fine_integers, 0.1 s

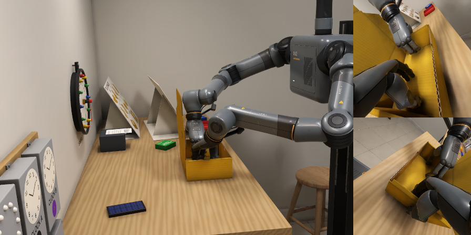R 542 -33 821, -1 -27 -96, 4 96 -27, 12, tips 16 33 122, 25 61 123, 6 61 122, -14 45 60. L 552 142 819, 1 1 -100, -45 89 0, 53, tips 16 -13 123, 27 -83 124, 6 -83 124, -13 -41 65. Base. Camera 813 1451 1331, -12 -97 -23, -99 13 -5
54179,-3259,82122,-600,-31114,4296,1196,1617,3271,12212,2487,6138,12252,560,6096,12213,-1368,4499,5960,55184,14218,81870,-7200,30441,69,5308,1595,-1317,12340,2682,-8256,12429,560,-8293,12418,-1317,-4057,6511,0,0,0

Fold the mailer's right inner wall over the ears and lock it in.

54276,-3154,82344,-720,-31141,3589,0,2162,6757,10507,2416,5040,11822,560,4964,11662,-1349,4303,5842,54975,14509,80557,-7198,30536,85,5491,1635,-1101,12381,2690,-8244,12451,560,-8228,12438,-1322,-4053,6452,2,0,6
